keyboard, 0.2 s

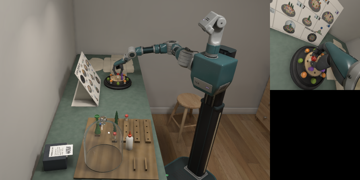R -91 850 1786, 0 100 0, -97 1 23, 17, tips 15 30 124, 24 62 125, 6 62 126, -10 42 57, -22 41 52. Base. Camera 965, 3 49 87, 100 -6 0

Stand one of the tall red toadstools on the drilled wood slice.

> f2 s1 x15
